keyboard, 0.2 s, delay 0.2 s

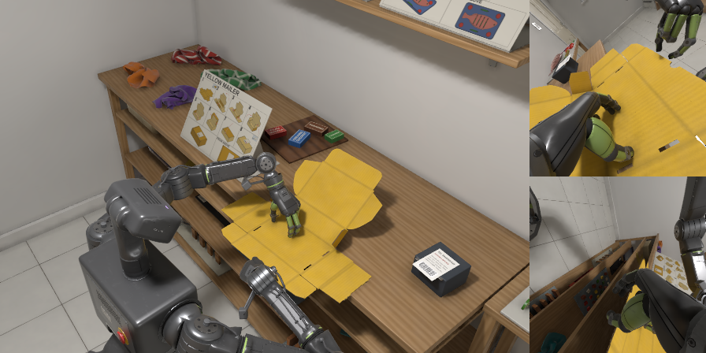R -9 1188 1016, 45 79 42, -75 8 65, 34, tips 15 24 124, 23 73 125, 6 74 125, -10 41 65, -21 39 59. L 56 1163 1235, -2 100 1, -67 -2 74, 72, tips 15 -3 124, 24 -90 126, 6 -90 125, -10 -40 66, -21 -39 60. Base. Camera 2022, 0 61 79, 100 0 0

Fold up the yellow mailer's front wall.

R> d6 r23 w5 k1 j1 z8 thumb 0 -1 0
